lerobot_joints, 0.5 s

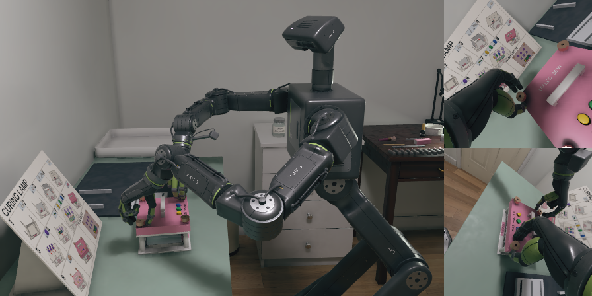R joints 85 28 -91 99 88 -51 -6, 456 28 107, 0 0 -100, 24 97 0, 32, tips 15 23 124, 23 70 125, 6 71 125, -10 40 65, -21 39 59. L joints 58 44 -53 99 50 -74 31, 564 202 107, 0 0 -100, -97 24 0, 32, tips 15 -23 124, 24 -70 125, 6 -71 125, -10 -41 66, -22 -39 59. Torso joints 386. Base. Camera 358 1273 661, -2 -95 -31, -100 3 -2
{"right_j1.pos": 84.8, "right_j2.pos": 27.7, "right_j3.pos": -90.7, "right_j4.pos": 98.7, "right_j5.pos": 88.5, "right_j6.pos": -50.7, "right_j7.pos": -6.3, "right_grip.pos": 33, "right_thumb_x.pos": 14.8, "right_thumb_y.pos": 23.5, "right_thumb_z.pos": 124.0, "right_index_x.pos": 23.2, "right_index_y.pos": 69.8, "right_index_z.pos": 124.9, "right_middle_x.pos": 6.1, "right_middle_y.pos": 70.7, "right_middle_z.pos": 125.4, "right_ring_x.pos": -10.0, "right_ring_y.pos": 40.3, "right_ring_z.pos": 65.3, "right_little_x.pos": -21.3, "right_little_y.pos": 39.5, "right_little_z.pos": 58.9, "left_j1.pos": 58.2, "left_j2.pos": 44.0, "left_j3.pos": -52.9, "left_j4.pos": 99.4, "left_j5.pos": 50.3, "left_j6.pos": -74.1, "left_j7.pos": 31.0, "left_grip.pos": 34, "left_thumb_x.pos": 14.7, "left_thumb_y.pos": -23.3, "left_thumb_z.pos": 124.3, "left_index_x.pos": 23.8, "left_index_y.pos": -70.3, "left_index_z.pos": 125.1, "left_middle_x.pos": 5.9, "left_middle_y.pos": -70.8, "left_middle_z.pos": 125.0, "left_ring_x.pos": -9.7, "left_ring_y.pos": -40.7, "left_ring_z.pos": 65.8, "left_little_x.pos": -21.5, "left_little_y.pos": -39.0, "left_little_z.pos": 59.1, "t1.pos": 385.6, "forward.pos": 0.0, "left.pos": 0.0, "turn_left.pos": 0.0}

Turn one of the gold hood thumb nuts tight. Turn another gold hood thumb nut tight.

{"right_j1.pos": 78.8, "right_j2.pos": 13.8, "right_j3.pos": -79.1, "right_j4.pos": 70.9, "right_j5.pos": 112.4, "right_j6.pos": -83.0, "right_j7.pos": -74.0, "right_grip.pos": 25, "right_thumb_x.pos": 14.8, "right_thumb_y.pos": 27.5, "right_thumb_z.pos": 124.0, "right_index_x.pos": 23.2, "right_index_y.pos": 66.8, "right_index_z.pos": 124.9, "right_middle_x.pos": 6.1, "right_middle_y.pos": 65.7, "right_middle_z.pos": 125.4, "right_ring_x.pos": -10.0, "right_ring_y.pos": 40.5, "right_ring_z.pos": 66.1, "right_little_x.pos": -21.6, "right_little_y.pos": 39.6, "right_little_z.pos": 58.3, "left_j1.pos": 60.6, "left_j2.pos": 29.7, "left_j3.pos": -55.6, "left_j4.pos": 95.7, "left_j5.pos": 26.1, "left_j6.pos": -107.1, "left_j7.pos": 79.7, "left_grip.pos": 24, "left_thumb_x.pos": 14.7, "left_thumb_y.pos": -28.3, "left_thumb_z.pos": 124.3, "left_index_x.pos": 23.8, "left_index_y.pos": -66.3, "left_index_z.pos": 125.1, "left_middle_x.pos": 5.9, "left_middle_y.pos": -66.7, "left_middle_z.pos": 125.0, "left_ring_x.pos": -9.7, "left_ring_y.pos": -40.7, "left_ring_z.pos": 65.9, "left_little_x.pos": -21.3, "left_little_y.pos": -39.1, "left_little_z.pos": 59.2, "t1.pos": 385.3, "forward.pos": 0.0, "left.pos": 0.0, "turn_left.pos": 0.0}
